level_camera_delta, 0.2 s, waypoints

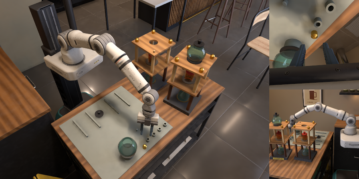R 79 973 569, -6 92 -40, 99 1 -14, 40. Camera 1082, 1 73 68, 100 -2 0

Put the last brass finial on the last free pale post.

R500506498500498499500
